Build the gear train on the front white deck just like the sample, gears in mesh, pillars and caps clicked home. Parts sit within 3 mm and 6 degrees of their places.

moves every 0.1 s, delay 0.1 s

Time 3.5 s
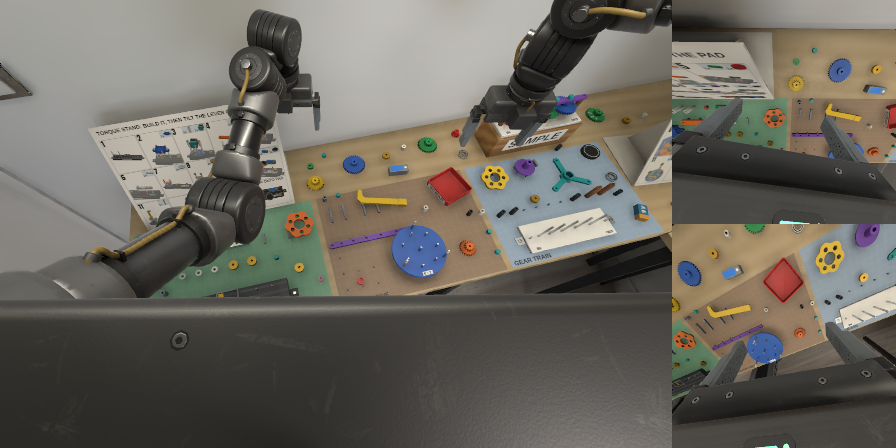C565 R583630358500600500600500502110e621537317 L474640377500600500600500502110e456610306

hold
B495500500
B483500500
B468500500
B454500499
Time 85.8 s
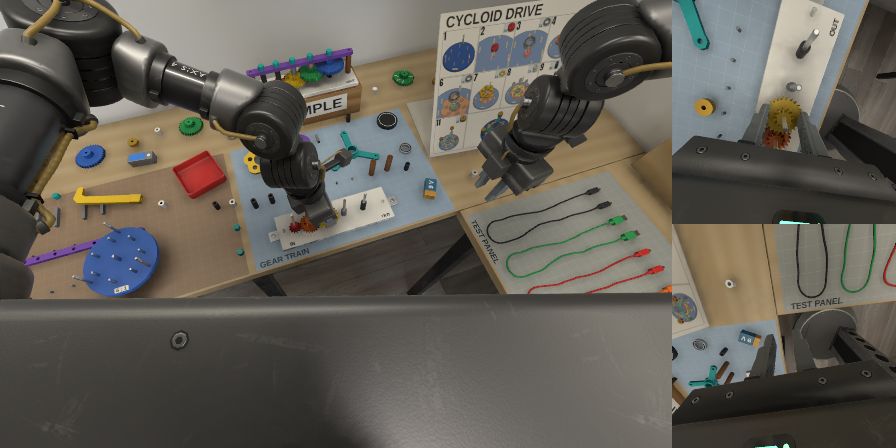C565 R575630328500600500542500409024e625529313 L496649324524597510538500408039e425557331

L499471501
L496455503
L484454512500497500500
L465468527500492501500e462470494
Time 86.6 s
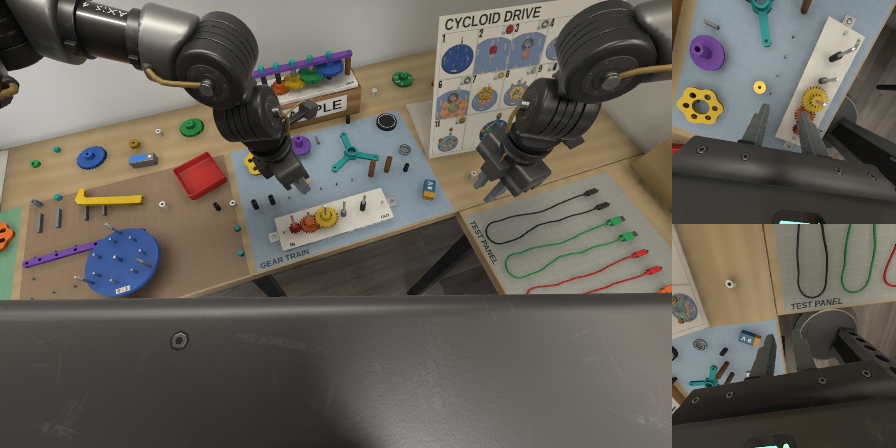C565 R575631328500600500542500409024e625530313 L479632337522597513553500415040e408543328

L439499547500474500500e462497483
L439500547500474500500
L438500548501474501500
L437501547500474501500
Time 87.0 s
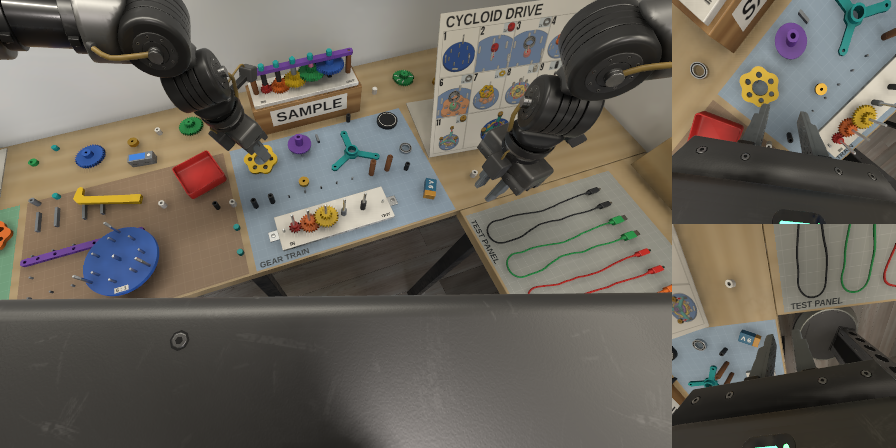C565 R575630328500600500542500409024e625529313 L453631357516597520580499441040e389541320

L437501547500474500500
L438500547500474500500e490501494
L438499547501474501500e495500497
L439499547501474501500e503502502
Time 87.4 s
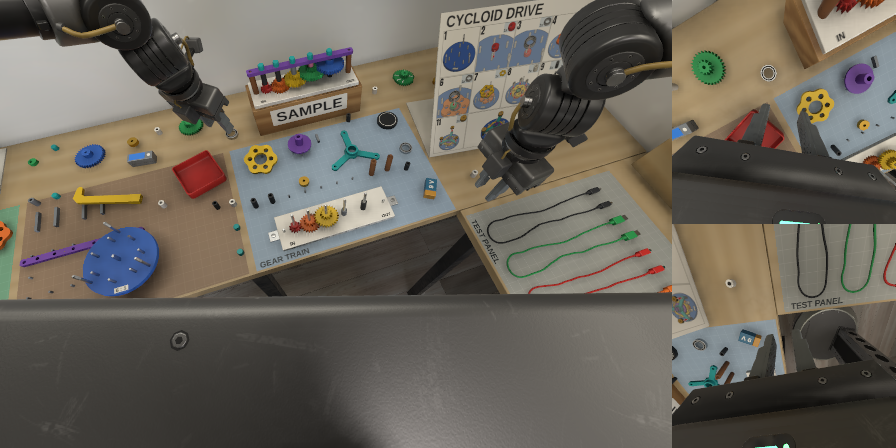C565 R575630328500600500542500409024e625529313 L429631375508597524596499471040e385542317

L442507544501476501500e507510505
L447518540500477500500e515516510
L460530530500483500500
L475536519501490501500
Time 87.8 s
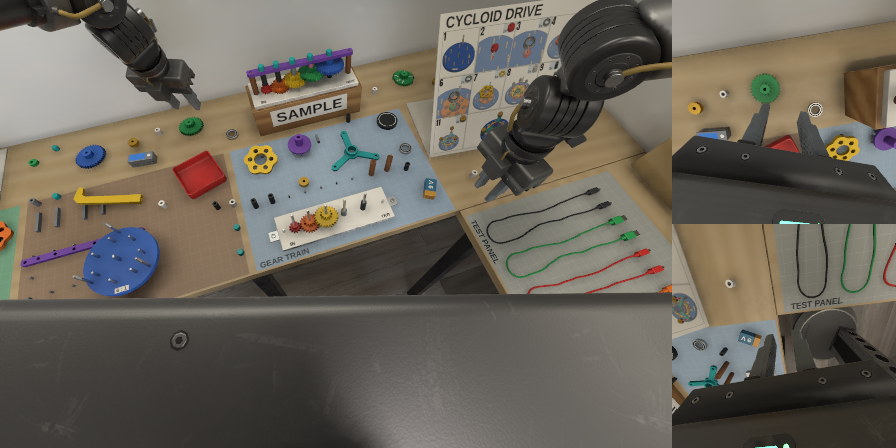C565 R575630328500600500542500409024e625529313 L410634389501597525600499498040e387545319

L490534509
L498525503
L501514500
L502507500500500500500
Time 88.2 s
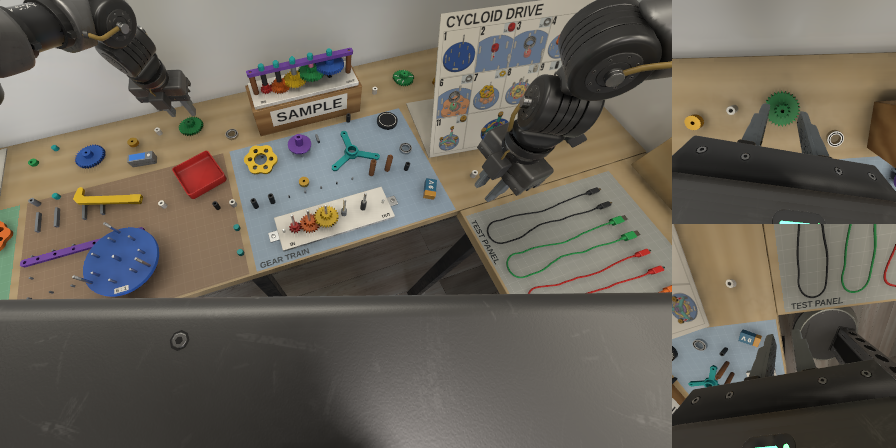C565 R575630328500600500542500409024e625529313 L403646394498597525600500507040e392555321

L502504500
L501502500
hold
hold
